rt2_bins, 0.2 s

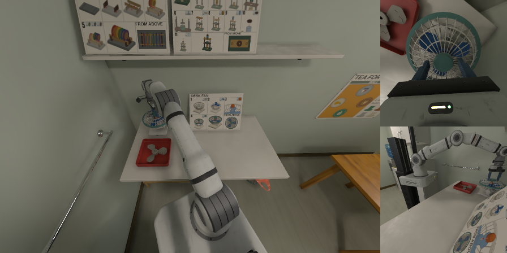R 788 55 169, 0 0 -100, 98 19 0, 72. Base. Head -24 46. Camera -2 117 789, 64 -28 -72, -41 -91 0

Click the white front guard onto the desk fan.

0 125 128 146 128 128 128 6 128 128 128 128 128
